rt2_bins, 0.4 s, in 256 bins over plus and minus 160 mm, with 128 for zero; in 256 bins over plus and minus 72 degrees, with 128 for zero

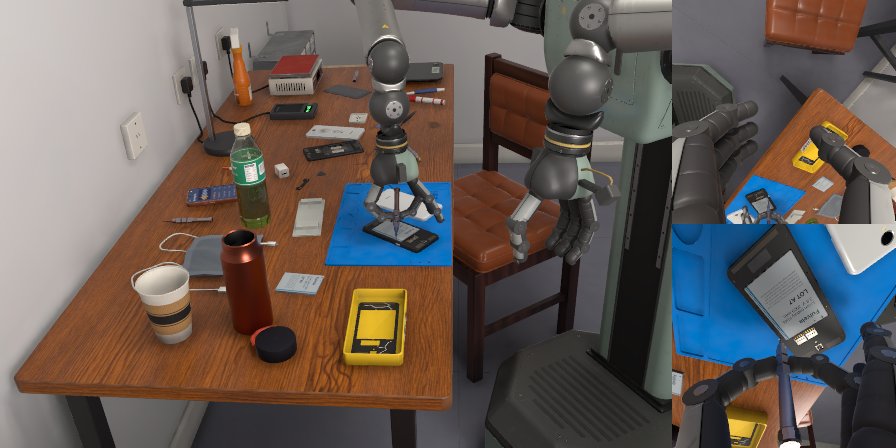R 473 -136 58, 2 9 -100, -98 18 0, 5, tips 0 -13 129, 23 81 144, 0 10 131, -23 81 144. L 472 291 216, 18 0 -98, 98 -2 18, 52, tips 0 36 145, 23 -34 146, 0 -34 146, -23 -34 146. Base. Camera 1056 971 770, -33 -80 -49, -90 42 -8

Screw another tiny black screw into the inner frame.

0 129 129 133 128 128 128 255 128 128 128 128 128 128 128 128 128 128 128 128 128 128 128 128 128 128 149 128 128 128 128 128 128 128 128 128 128 128 128 128 128 128
